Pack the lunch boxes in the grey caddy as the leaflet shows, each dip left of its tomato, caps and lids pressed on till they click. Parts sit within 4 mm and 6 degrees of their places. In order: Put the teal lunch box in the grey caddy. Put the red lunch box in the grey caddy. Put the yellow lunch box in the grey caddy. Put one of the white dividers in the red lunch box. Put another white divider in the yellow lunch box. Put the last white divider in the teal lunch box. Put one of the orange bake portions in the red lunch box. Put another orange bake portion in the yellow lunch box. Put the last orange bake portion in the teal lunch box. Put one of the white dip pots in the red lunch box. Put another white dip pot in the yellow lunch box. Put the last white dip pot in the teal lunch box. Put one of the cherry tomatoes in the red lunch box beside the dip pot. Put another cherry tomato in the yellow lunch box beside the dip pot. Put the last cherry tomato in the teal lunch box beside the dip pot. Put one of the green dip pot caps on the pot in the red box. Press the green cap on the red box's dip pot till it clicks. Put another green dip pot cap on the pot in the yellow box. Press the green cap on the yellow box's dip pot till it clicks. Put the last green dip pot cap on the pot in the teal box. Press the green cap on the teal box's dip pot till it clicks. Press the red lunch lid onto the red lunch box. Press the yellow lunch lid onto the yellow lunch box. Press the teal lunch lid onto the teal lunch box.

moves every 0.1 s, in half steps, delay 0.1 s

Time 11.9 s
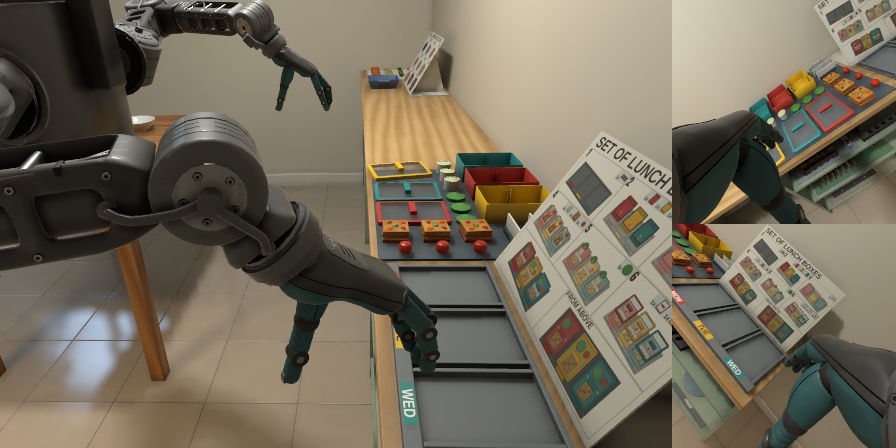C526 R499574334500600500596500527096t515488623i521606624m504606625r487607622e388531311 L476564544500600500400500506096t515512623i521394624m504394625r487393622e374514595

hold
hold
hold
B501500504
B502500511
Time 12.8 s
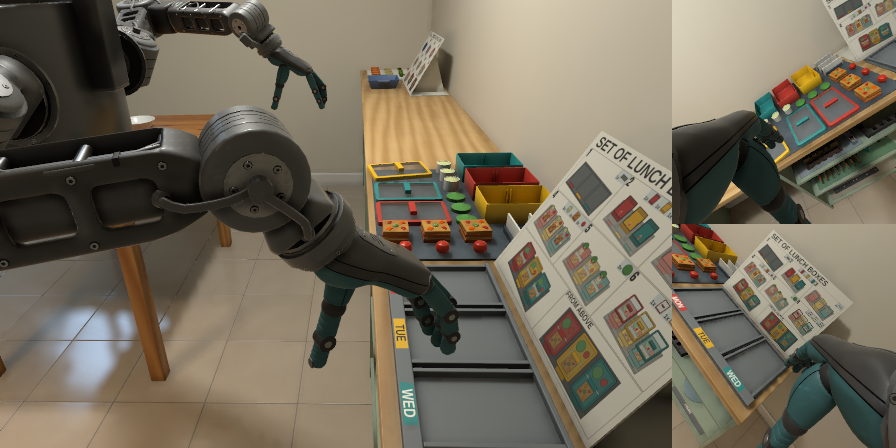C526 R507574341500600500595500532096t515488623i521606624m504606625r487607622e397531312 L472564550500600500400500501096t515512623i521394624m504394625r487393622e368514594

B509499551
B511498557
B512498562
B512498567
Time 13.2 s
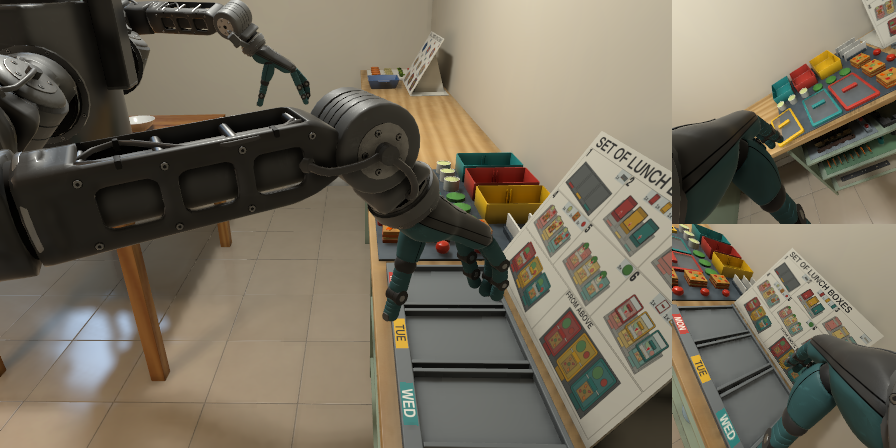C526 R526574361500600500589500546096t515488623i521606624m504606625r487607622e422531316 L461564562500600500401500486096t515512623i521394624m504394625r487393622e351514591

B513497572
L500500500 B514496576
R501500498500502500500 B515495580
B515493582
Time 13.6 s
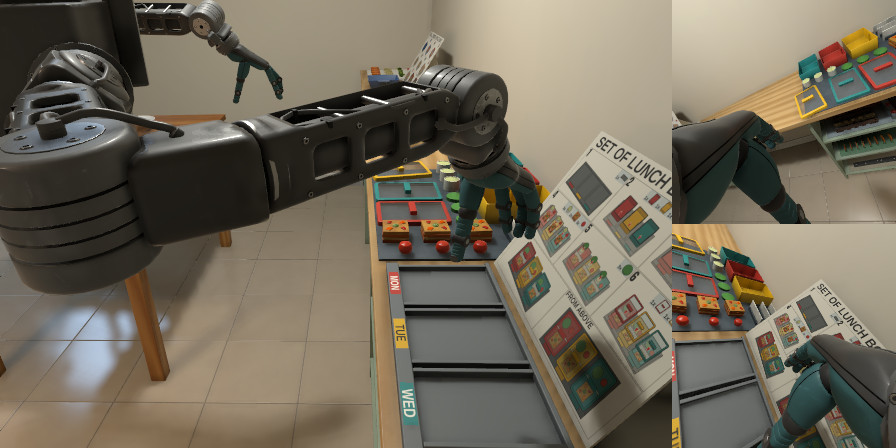C526 R545574389500600500579500561096t515488623i521606624m504606625r487607622e456531328 L445564575500600500405500468096t515512623i521394624m504394625r487393622e328514582

R499500502500500500500 B515492583
B515492583
B514491583
B513489582
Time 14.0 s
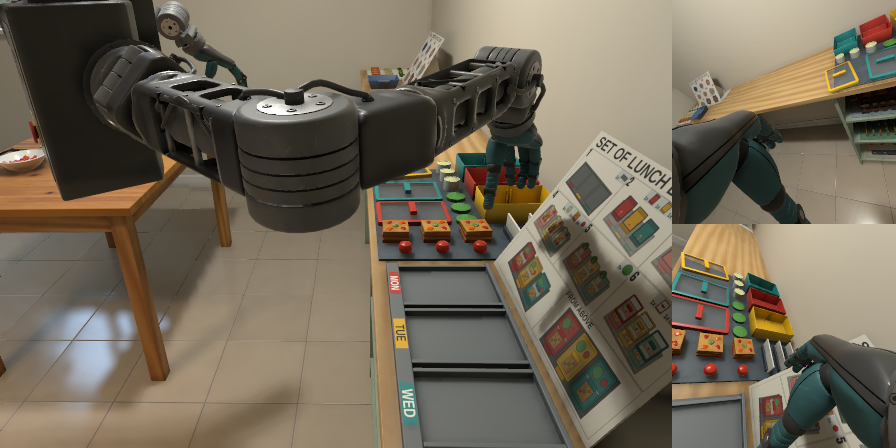C526 R565574435500600500559500580096t515488623i521606624m504606625r487607622e493531348 L417564586500600500418500443096t515512623i521394624m504394625r487393622e306514563

B512489580
B511489578
B510489574
B508490570
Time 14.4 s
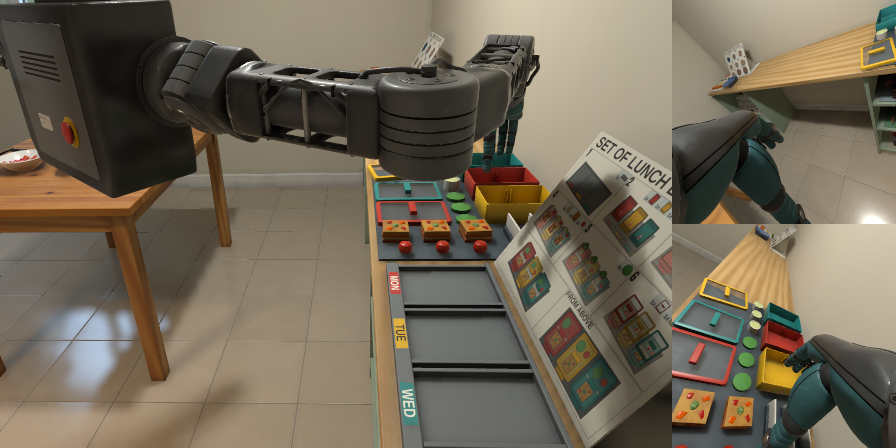C526 R572574477500600500538500592096t515488623i521606624m504606625r487607622e522531375 L392564587500600500434500425096t515512623i521394624m504394625r487393622e290514538

B507490565
B506491559
B505492553
B503493546
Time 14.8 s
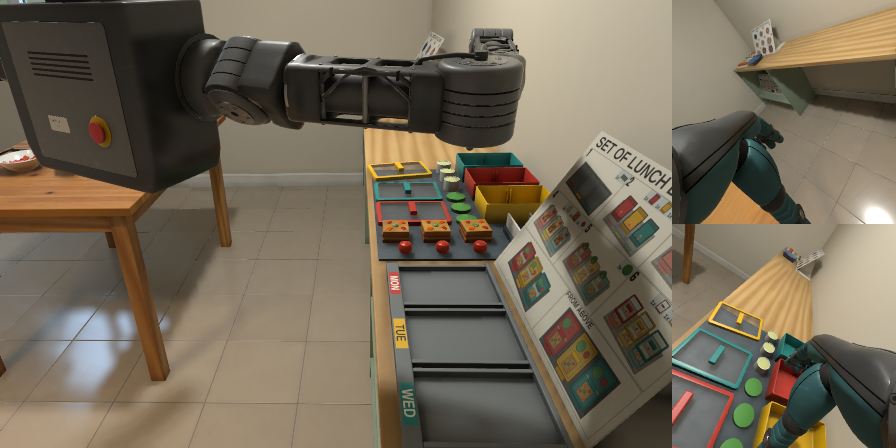C526 R569574510500600500519500598096t515488623i521606624m504606625r487607622e541531400 L371564583500600500450500413096t515512623i521394624m504394625r487393622e280514514

B502494539
B502495531
B502496523
B501497515
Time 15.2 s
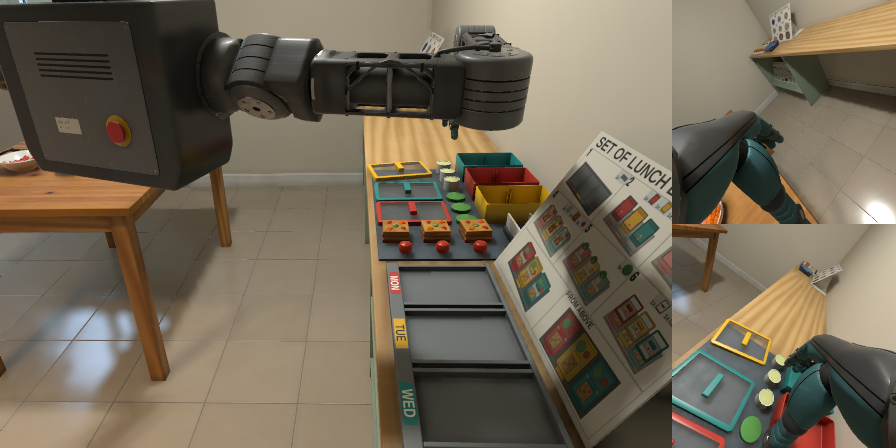C526 R564574529500600500507500600096t515488623i521606624m504606625r487607622e549531417 L358564577500600500461500408096t515512623i521394624m504394625r487393622e277515498

hold
hold
hold
hold
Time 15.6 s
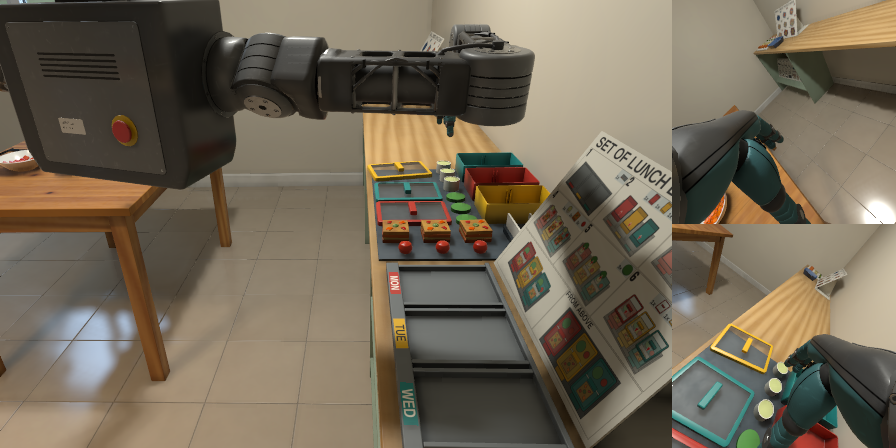C526 R563574533500600500505500600096t515488623i521606624m504606625r487607622e551531420 L356564576500600500464500407096t515512623i521394624m504394625r487393622e277515494

hold
hold
Rt500498500i500503499m500501500
Rt500491496i500511495m500507497r500504498
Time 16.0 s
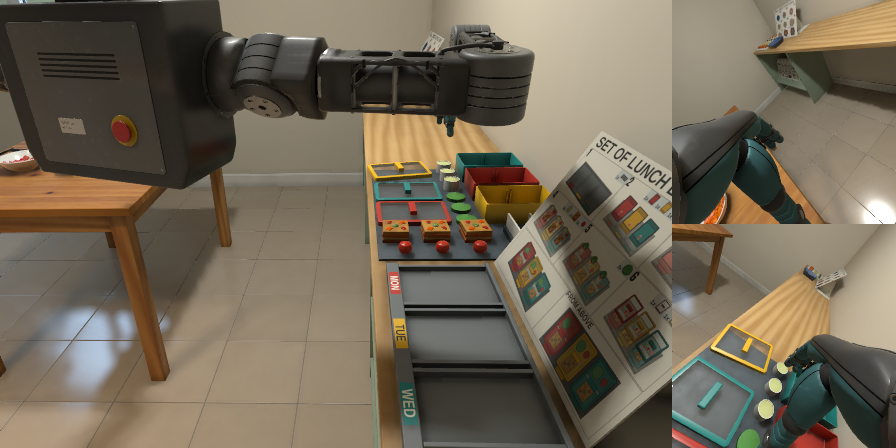C526 R563574533500600500505500600096t515488623i521606624m504606625r487607622e551531420 L356564576500600500464500407096t515512623i521394624m504394625r487393622e277515495

Rt499484491i500517490m500515491r500511494
Rt500480486i500519487m500516488r500517489
Rt500484487i500515486m500516487r500516488
Rt499492492m500511491
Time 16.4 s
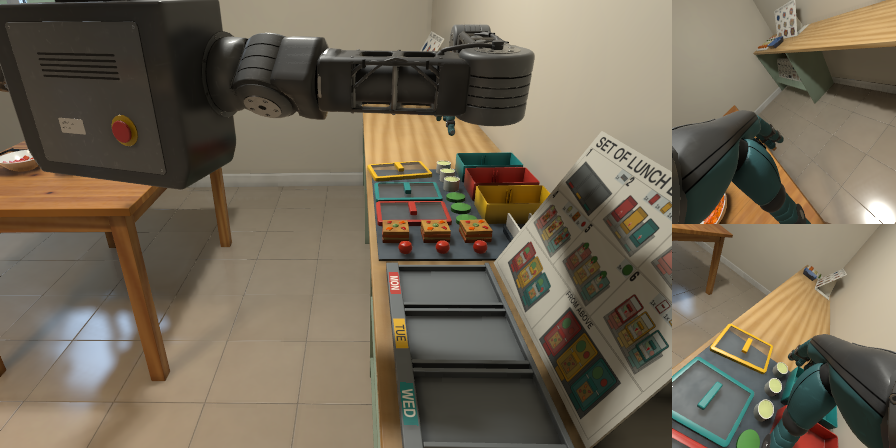C526 R563574533500600500505500600096t515472614i521621617m504620617r487617616e551531420 L356564576500600500464500407096t515512623i521394624m504394625r487393622e277515495

Rt498497497i500504495r500508493
Rt501499499
Rt501502502i500497503m500496503r500496503
R510500510t501510508i500488510m500488510r500488510
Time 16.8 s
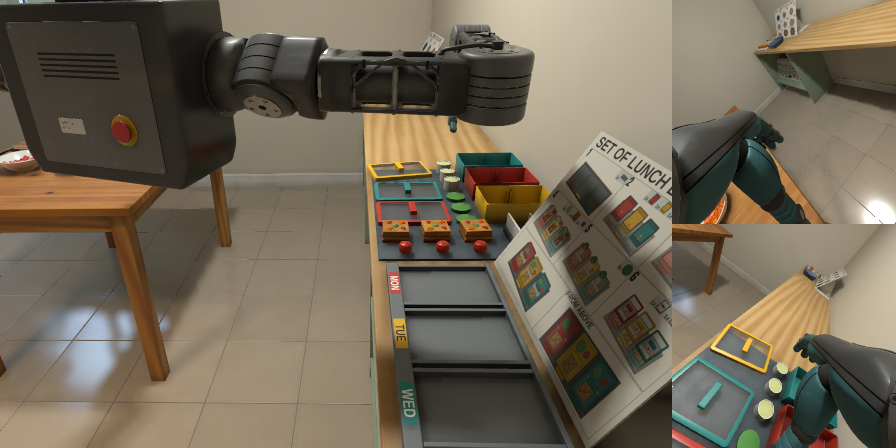C526 R563574533500600500505500600096t514464607i521630607m504630608r487630605e551531420 L356564576500600500464500407096t515512623i521394624m504394625r487393622e277515495

R525500523t500512510i500488510m500488510r500488510
R543500540t500510508i500487509m500488509r500489508
R555498553t500507504i500494504m500494504r500494504
R568506563t500505502i500496502m500496502
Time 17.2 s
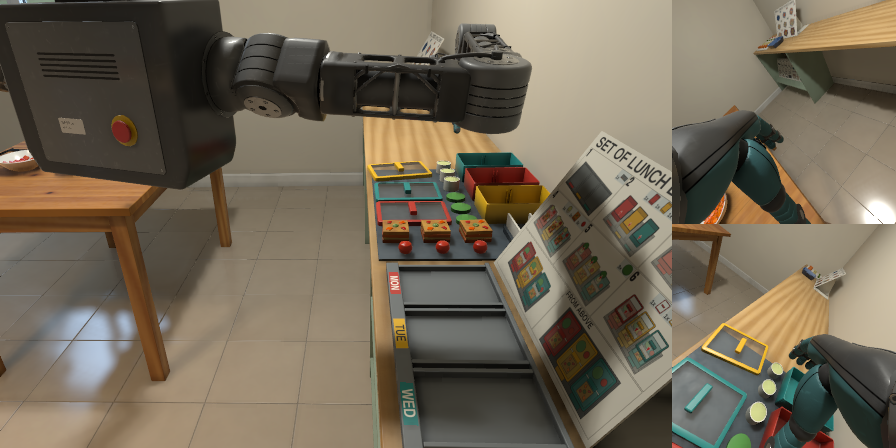C526 R568574537500600500505500600096t515475616i521617618m504618619r487617616e552536426 L356564576500600500464500407096t515512623i521394624m504394625r487393622e277515495

R574512570t500504502
R576528572t501508503i500490504m500493502
R573544569t500496498i500499501m500499500
R566562561t500503500i500499500m500499500
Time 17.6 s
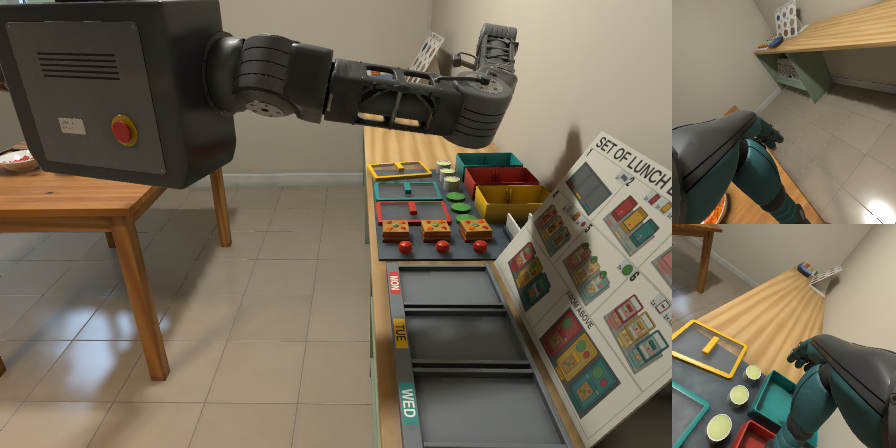C526 R584577552499600500504500600096t515482620i521611621m504612622r487614618e551546447 L356564576500600500464500407096t515512623i521394624m504394625r487393622e277515495

R560574554t500521505i500491503m500495501
R548576542500500497500t500502501i500500501m500501500
R538570533t500510503i500494502m500497501
R526556521t500487496i500508497m500505499
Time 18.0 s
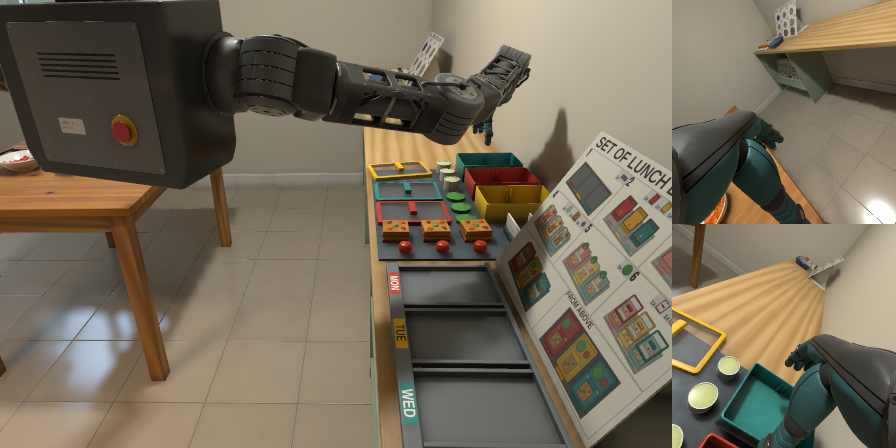C526 R596592563499600500504500600096t515494623i521605623m504609622r487614618e546550467 L356564576500600500464500407096t515512623i521394624m504394625r487393622e277515495

R519542515
R511522509
R505508504
hold
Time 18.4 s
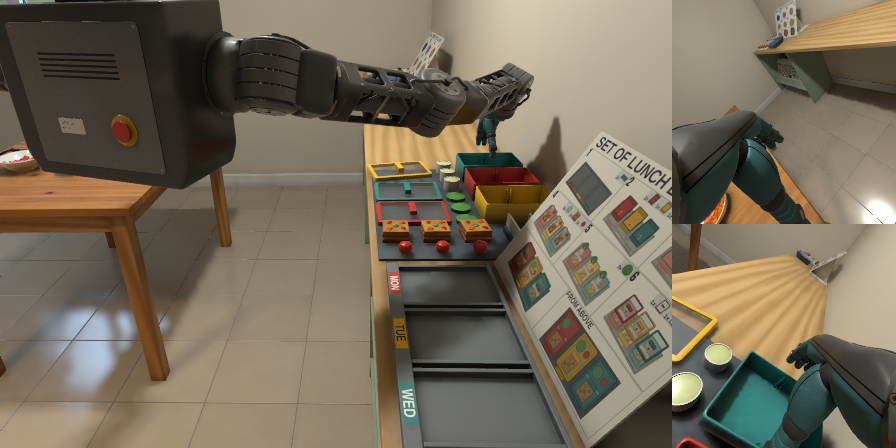C526 R600601567499600500504500600096t515482619i521612621m504613622r487614618e541549478 L356564576500600500464500407096t515512623i521394624m504394625r487393622e277515495

hold
R505502504
R507506508
R504518508503500500500
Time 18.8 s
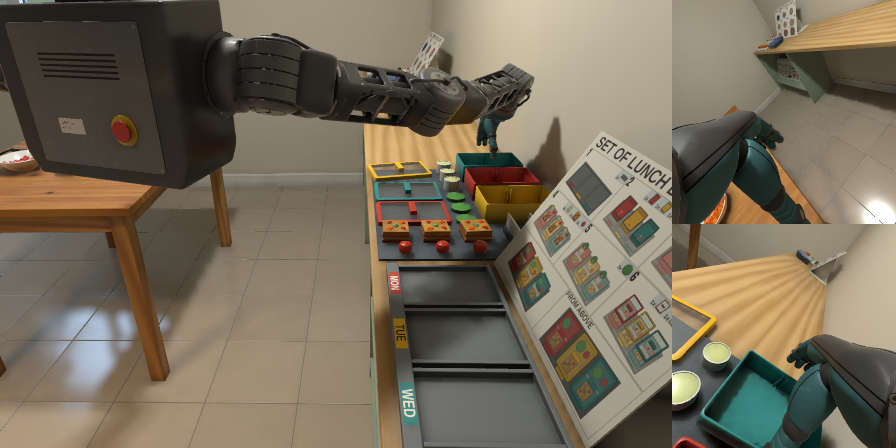C526 R601602567500600500505500600096t515481619i521613620m504613621r487614618e541549479 L356564576500600500464500407096t515512623i521394624m504394625r487393622e277515495

R500530503
R501536498
R500530500
R500516503
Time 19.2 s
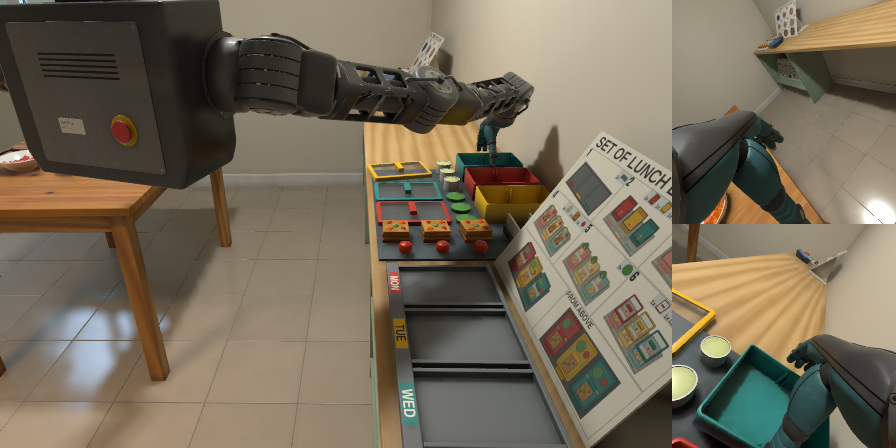C526 R601607568500600501505499600096t515481619i521613620m504613621r487614618e539549483 L356564576500600500464500407096t515512623i521394624m504394625r487393622e277515495

hold
hold
hold
Rt500505503i500493504m500495503r500494503
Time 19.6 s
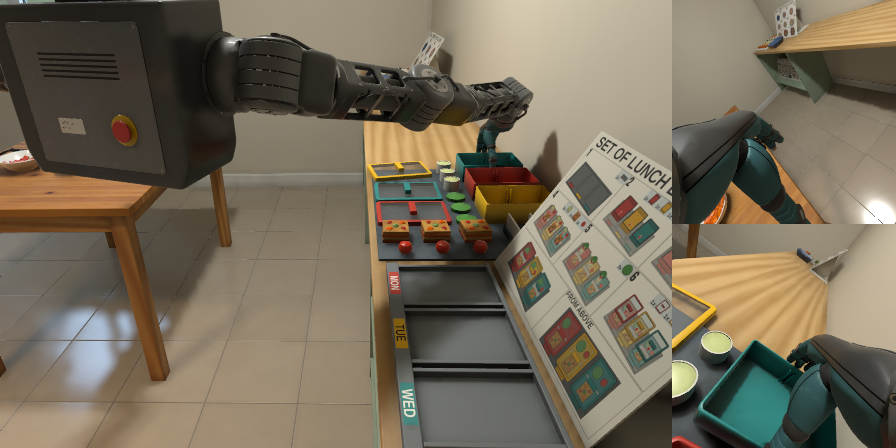C526 R601609568500600501505499600096t515480619i521613620m504613621r487614618e537549485 L356564576500600500464500407096t515512623i521394624m504394625r487393622e277515495

hold
Rt500503502i500492504m500495503r500495503
Rt500499499i500497501m500494502r500495502
Rm500494501r500495501
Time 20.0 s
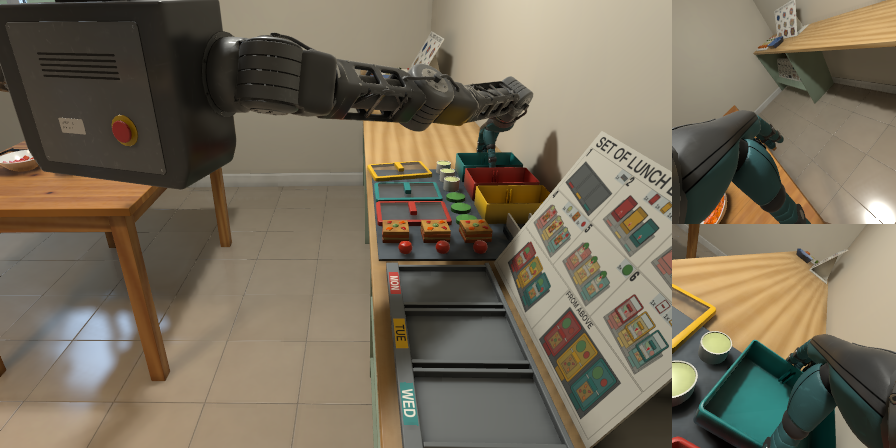C526 R601609568500600501505499600096t515482620i521609623m504609624r487608621e538548485 L356564576500600500464500407096t515512623i521394624m504394625r487393622e277515495

Rm500495500r500495500
Rt500503501m500501500r500496500
Rt500510503i500496501m500500501
Rt500516505i500493503m500497501
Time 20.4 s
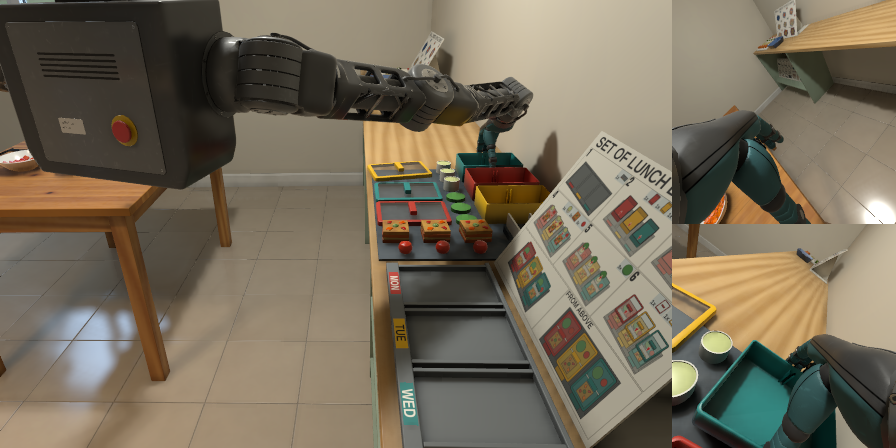C526 R601609568500600501505499600096t515480619i521607624m504604625r488603621e538549484 L356564576500600500464500407096t515512623i521394624m504394625r487393622e277515495

Rt499518504i500490503m500494500r500496501
R499498502i500489503r500495501
R499484502t498515503
R500468500500500500500i500488504m500493501r501494502
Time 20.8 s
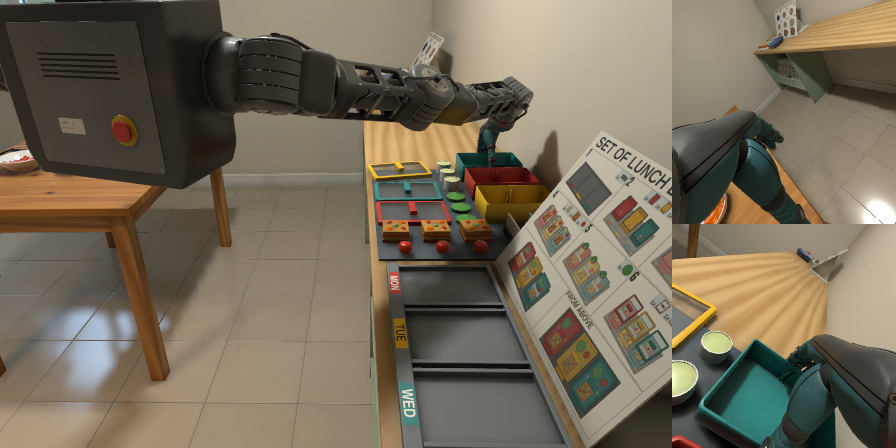C526 R601609568500600501505499600096t516485621i521608623m504606625r487605621e538548484 L356564576500600500464500407096t515512623i521394624m504394625r487393622e277515495

R501444498
R498430496
R486442486e530504437
R469466472t497514503r500496501e535516415
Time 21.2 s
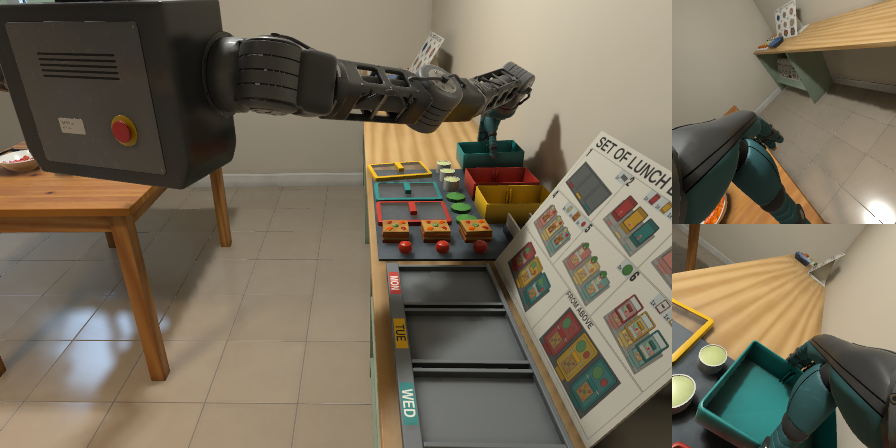C526 R601598568500600501505499600096t516485621i521608623m504605625r488605622e541548479 L356564576500600500464500407096t515512623i521394624m504394625r487393622e277515495

R459480462e532516410
R451482455
R439486442
R424494428
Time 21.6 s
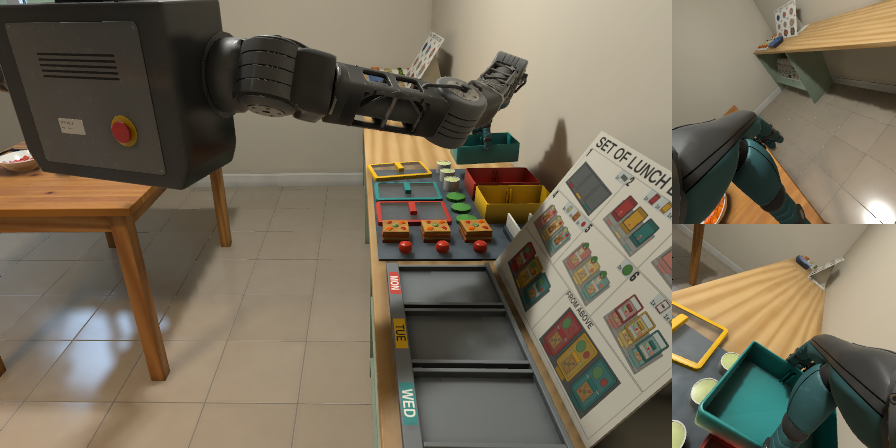C526 R593592560500600501505499600096t515484621i521608623m504605625r487605622e548551460 L356564576500600500464500407096t515512623i521394624m504394625r487393622e277515495

R417500422
R417500422
R418498423
R421496429500500503500
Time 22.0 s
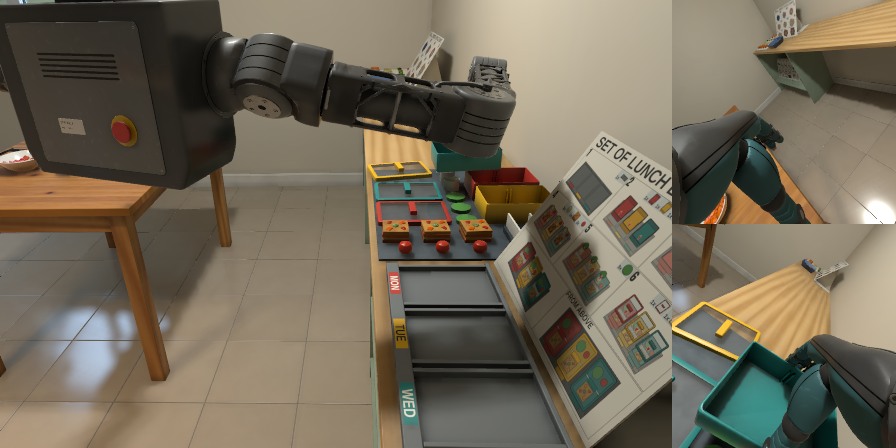C526 R576592544501600501505499600096t515484621i521608624m504605625r487605622e552546434 L356564576500600500464500407096t515512623i521394624m504394625r487393622e277515495

R431498436
R442498448
R459498462
R475498474
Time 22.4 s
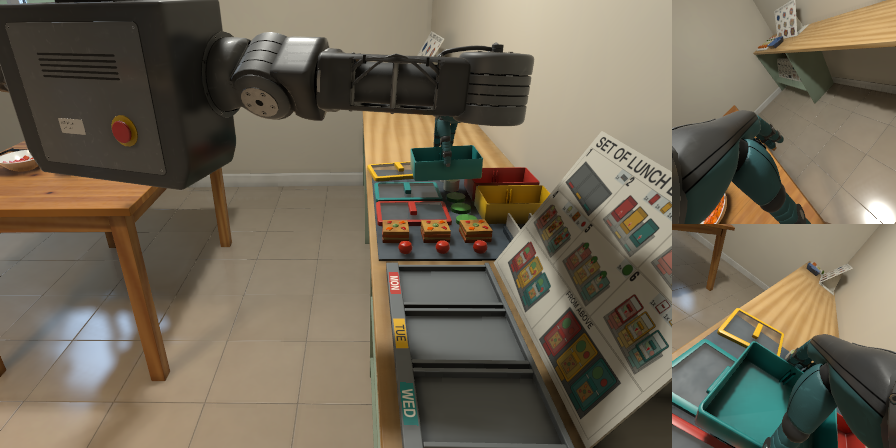C526 R561591531500600501505499600096t515484621i521607624m504605625r487605622e550530418 L356564576500600500464500407096t515512623i521394624m504394625r487393622e277515495

R489500488
hold
hold
Rt499514503i499488503m501494501r501495501
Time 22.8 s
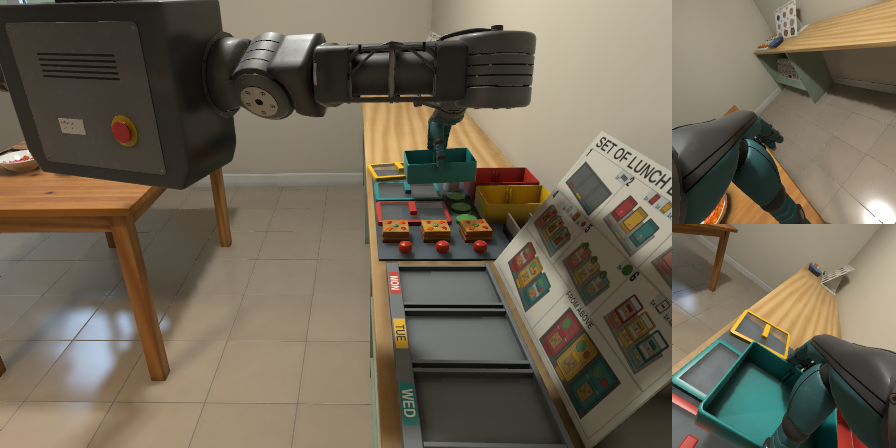C526 R557592527500600501505499600096t515484621i521608624m504605625r487605622e549526415 L356564576500600500464500407096t515512623i521394624m504394625r487393622e277515495

R500498500
hold
B500502495
B499505485
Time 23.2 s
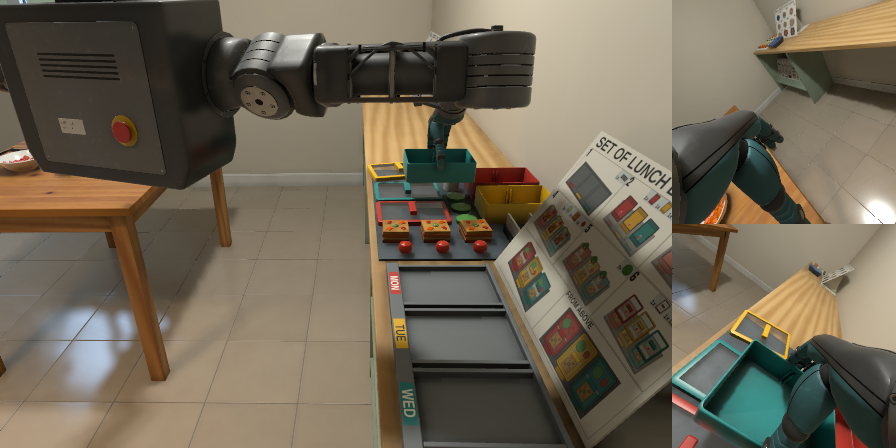C526 R557591527500600501505499600096t515484621i521606624m504605626r488605622e549526415 L356564576500600500464500407096t515512623i521394624m504394625r487393622e277515495

B497509473
B495512461
B494516450
B493519440
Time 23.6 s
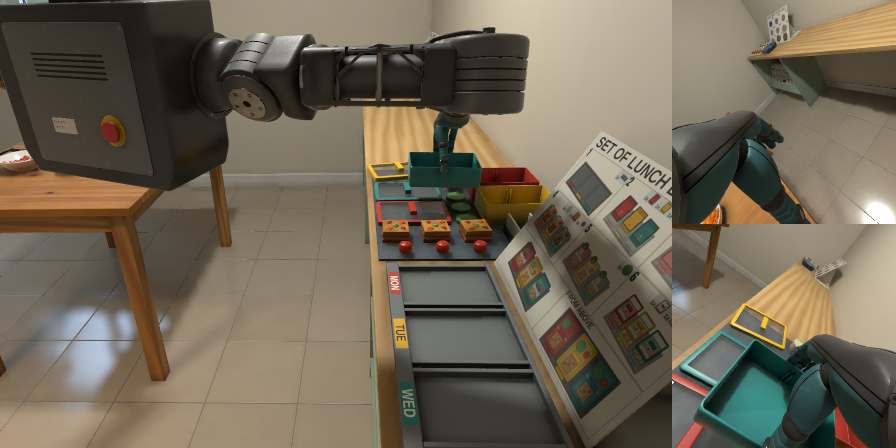C526 R559591519500600501510499599096t515484621i521606624m504605626r488605622e543526405 L360564579500600500458500409096t515512623i521394624m504394625r487393622e276515505

B490521433
Rt498512503 B488522427
B487523424
B485522423
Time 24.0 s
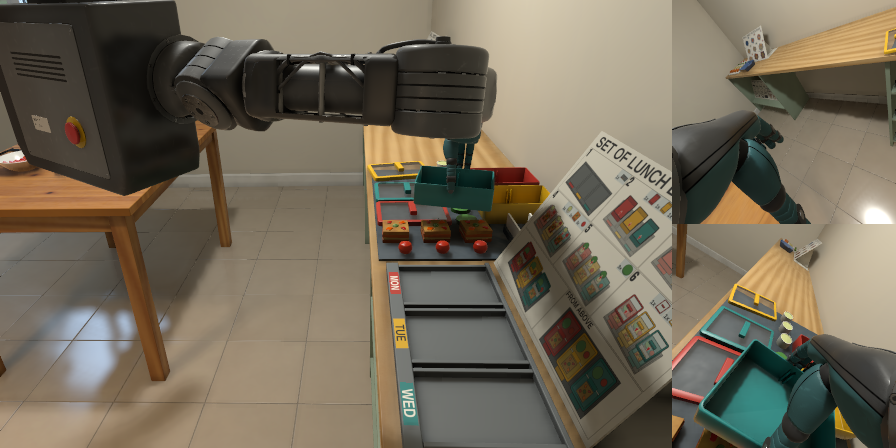C526 R558591486500600501531499595096t515484621i521606624m504605626r488605622e521526380 L378564586500600500440500420096t515512623i521394624m504394625r487393622e279515530

B484521423
B483520426
B483517431
B485514438
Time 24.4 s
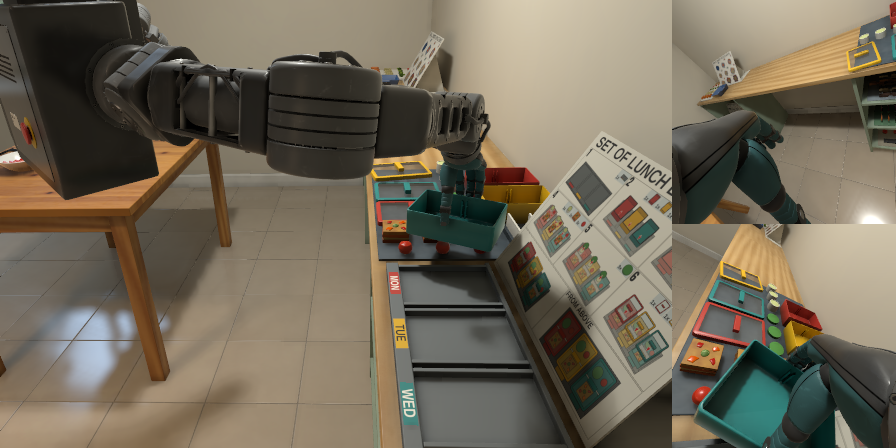C526 R550591449500600501552499585096t515483621i521606624m504605626r488604622e489526354 L397564588500600500423500436096t515512623i521394624m504394625r487393622e288515555

B487512446
B488509456
B491506467
B495503479
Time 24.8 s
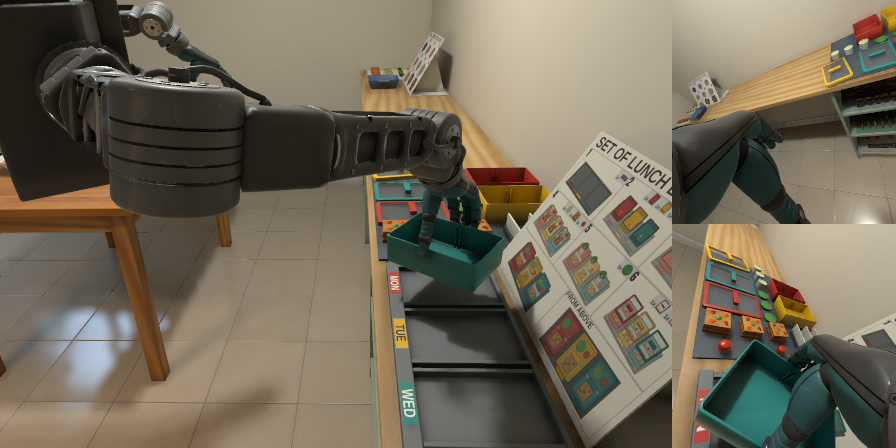C526 R539591422500600501566499575096t515483621i521606624m504605626r488604622e463526339 L411564585500600500414500450096t515512623i521394624m504394625r487393622e298515570

B498501492
hold
hold
hold
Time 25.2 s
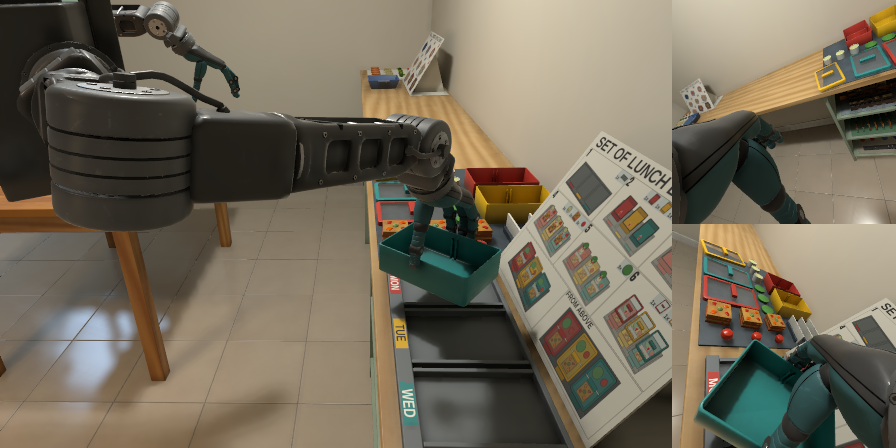C526 R536591416500600501568499573096t515483621i521606624m504605626r488604622e457526336 L414564584500600500412500453096t515512623i521394624m504394625r487393622e301515573

hold
Rt499512503m499494501r500495501
hold
hold
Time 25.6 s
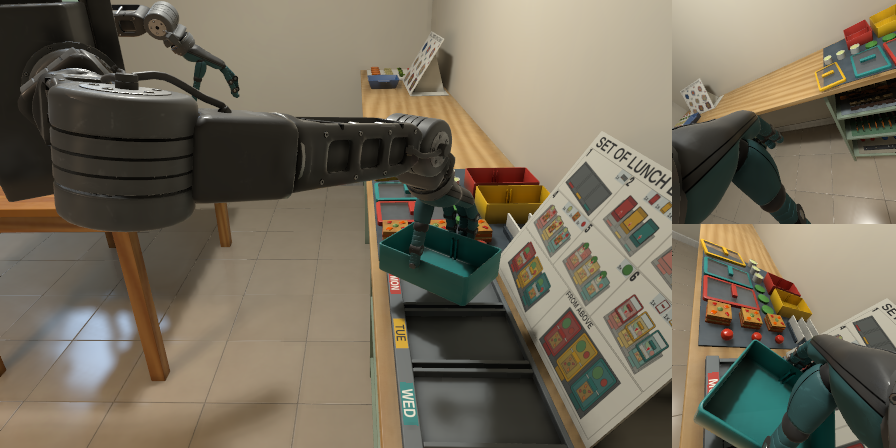C526 R536591416500600501568499573096t515483621i521606624m504605626r488604622e457526336 L414564584500600500412500453096t515512623i521394624m504394625r487393622e301515573

R502500481500496500500
R503500461500490500500
R504500438500482500500
R503500423500476500500
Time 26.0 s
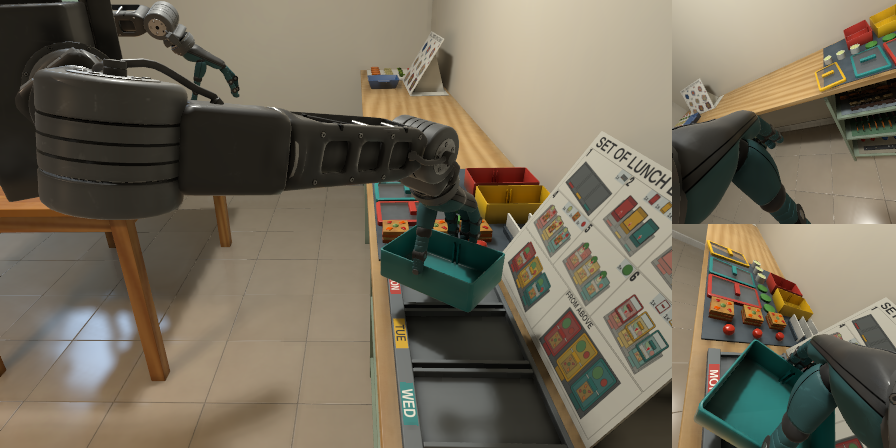C526 R536592411500600501564499577096t515483621i521606624m503605626r487604622e456523335 L414564584500600500412500453096t515512623i521394624m504394625r487393622e301515573

R506500407500468500500
R507500400500464500500
R506502397502462501500
R506504397500460500500
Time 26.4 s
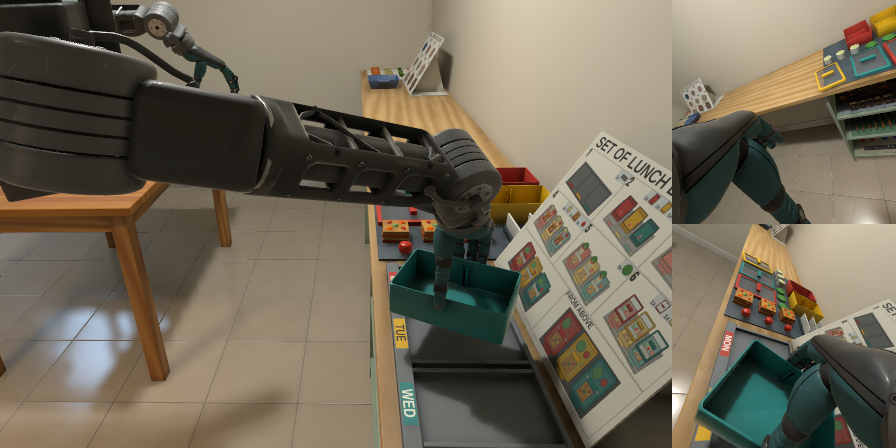C526 R537592391501600501545499589096t515483621i521606624m503605626r487604622e451518333 L414564584500600500412500453096t515512623i521394624m504394625r487393622e301515573

R507514400500460500500
R506524404499462502500
R504534419499468502500
R503542436500474500500
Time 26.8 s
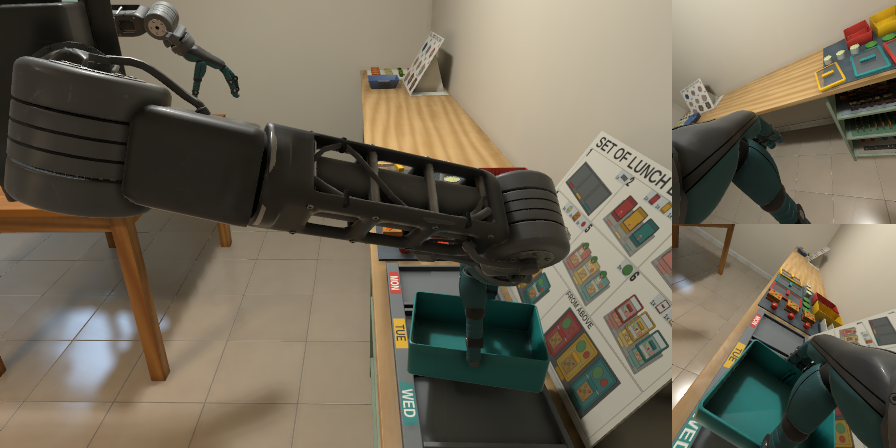C526 R538595369500600501518499598096t516483621i521606624m503605626r487604622e452522333 L414564584500600500412500453096t515512623i521394624m504394625r487393622e301515573

R504542457498482499500t497512502i500490503m501494500r501494501
R502534476497488500500
R500518490
R501506496i500487504m500492501
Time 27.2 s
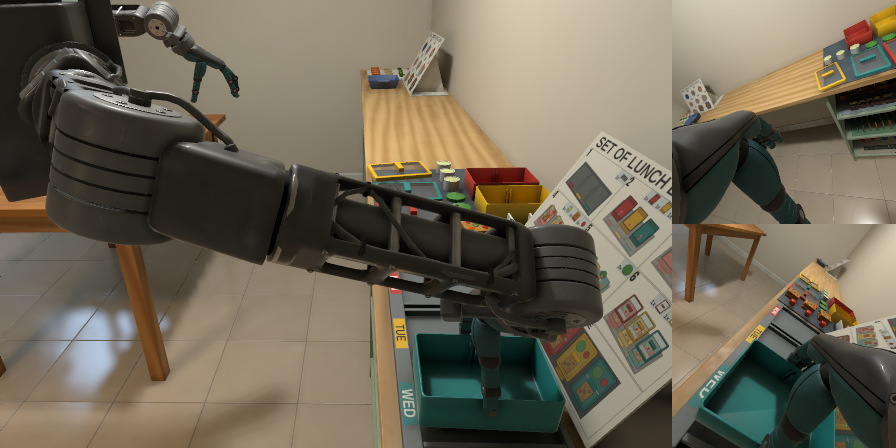C526 R539603361500600501506499600096t516485622i521608623m504606625r488605621e457528335 L414564584500600500412500453096t515512623i521394624m504394625r487393622e301515573

hold
hold
R504500498498498499500
R505502497498496499500
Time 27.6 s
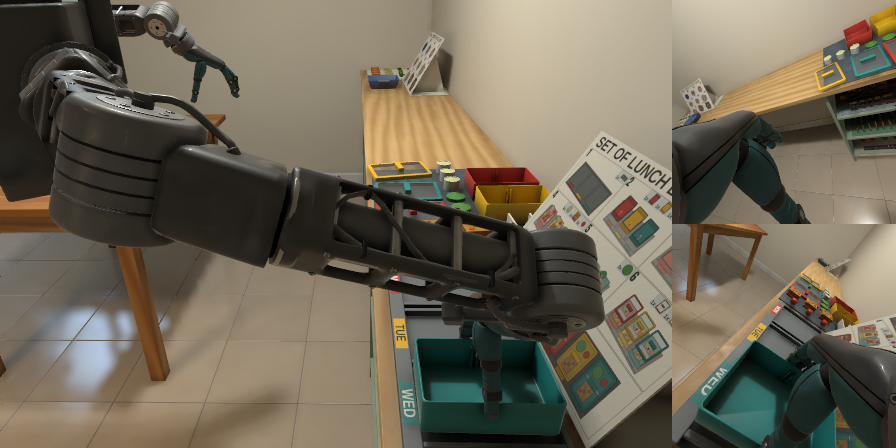C526 R539604361500600500506500600096t516484621i521608623m504605625r488605621e457529336 L414564584500600500412500453096t515512623i521394624m504394625r487393622e301515573

R504504498498496499500
R501508498
R501514498
R500520500
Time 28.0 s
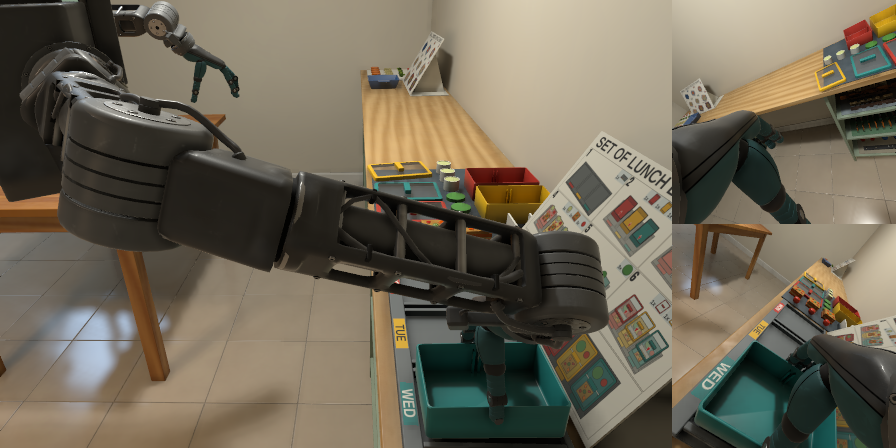C526 R540605360501600499503501600096t515484621i521607624m504605626r488604621e458530336 L414564584500600500412500453096t515512623i521394624m504394625r487393622e301515573

R500520500
R497520500
R497520500
hold
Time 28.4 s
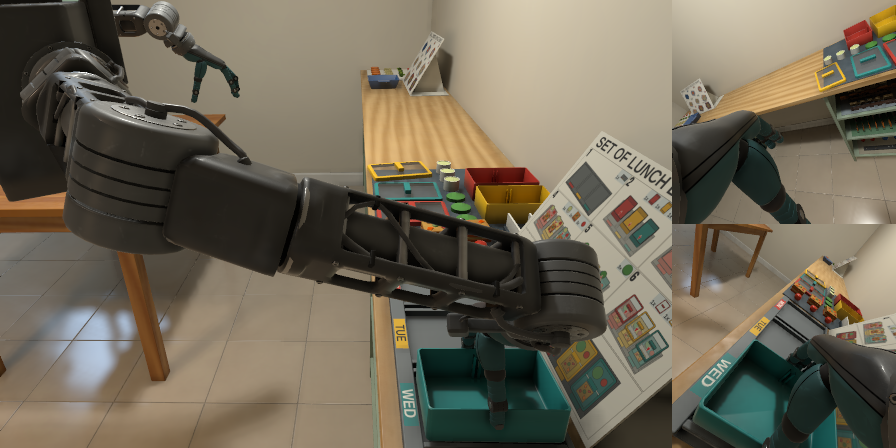C526 R540607360501600498504502600096t515484621i521607624m504605626r488604622e458531337 L414564584500600500412500453096t515512623i521394624m504394625r487393622e301515573

Rt497512503m501494501r500493502
hold
R497508497
R497500497r500494501
R497492497
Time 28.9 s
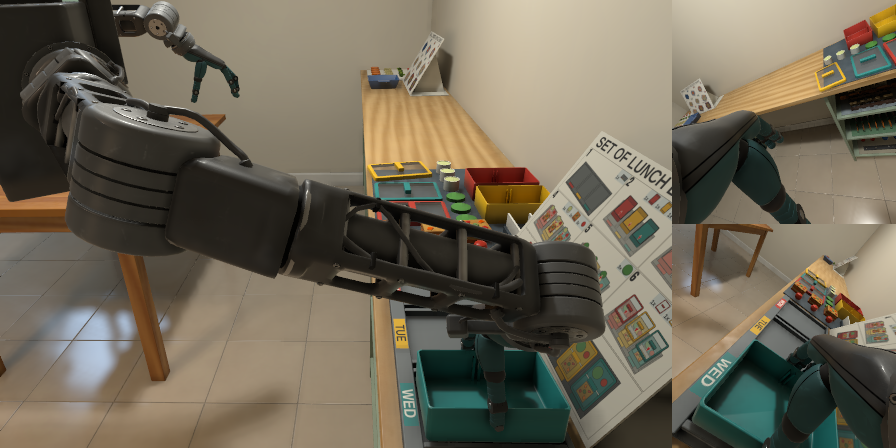C526 R540608360501600498504502600096t515483621i521608623m504605626r488604622e459531337 L414564584500600500412500453096t515512623i521394624m504394625r487393622e301515573

R497486497
R500482500
R500486500
R500494500
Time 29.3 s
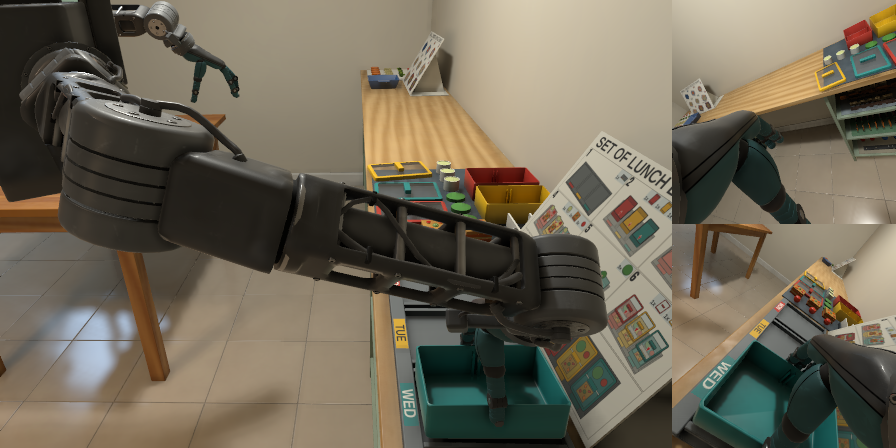C526 R540605360501600499504501600096t514483621i521607624m504605626r487604622e458530336 L414564584500600500412500453096t515512623i521394624m504394625r487393622e301515573

hold
hold
R502502501507502501500
R502504501512502502500
R500506500509502502500
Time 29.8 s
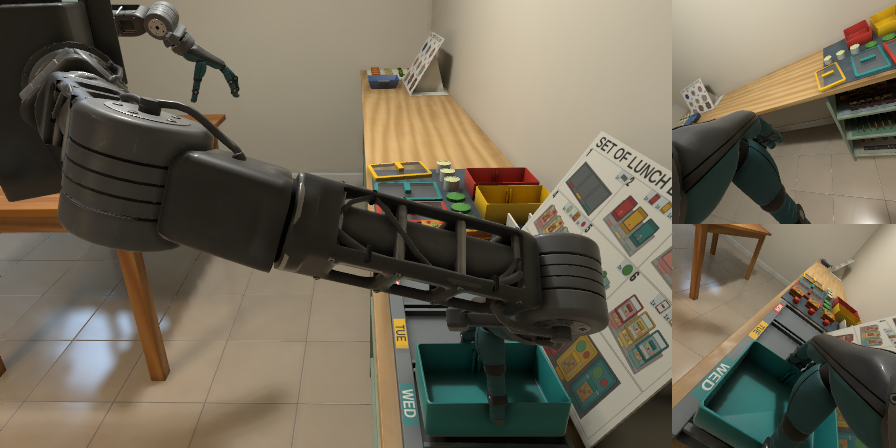C526 R540605360501600501504499600096t514483621i521607624m504605626r487604622e458530336 L414564584500600500412500453096t515512623i521394624m504394625r487393622e301515573

R500508500
R501514498
R501518498t499513503m500494501
R500518500
